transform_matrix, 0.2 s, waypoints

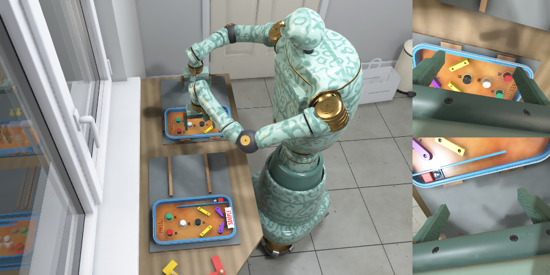R 449 -297 123, 0 1 -100, 99 -13 0, 110. L 483 -63 121, 0 0 -100, 99 -13 0, 110. Base. Camera 735 1130 1425, -15 -65 -75, -97 23 0
right matrix: 0.130 0.991 0.001 0.449 0.991 -0.130 0.006 -0.297 0.006 0.000 -1.000 0.123; gripper: 0.110
left matrix: 0.128 0.992 -0.004 0.483 0.992 -0.128 -0.005 -0.063 -0.005 -0.003 -1.000 0.121; gripper: 0.110
base: 0.000 0.000 0.000

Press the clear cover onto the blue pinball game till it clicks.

right matrix: 0.130 0.992 -0.003 0.445 0.991 -0.130 0.007 -0.332 0.006 -0.004 -1.000 0.151
left matrix: 0.128 0.992 -0.011 0.489 0.992 -0.128 -0.001 -0.029 -0.002 -0.011 -1.000 0.149
